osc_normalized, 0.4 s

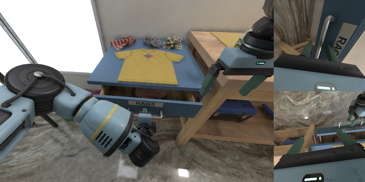R 466 -257 243, 0 0 -100, 0 100 0, 110. L 522 -37 22, 86 -8 -51, 51 -5 86, 46. Base. Head 0 45. Camera 245 0 464, 71 0 -71, 0 -100 0

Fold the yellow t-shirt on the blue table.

[0.000, 0.000, 0.000, 0.000, 0.000, 0.000, -1.00, -0.237, 0.014, 0.157, -0.022, 0.007, 0.013, 0.17, 0.000, 0.000, 0.000, 0.000, 0.000]
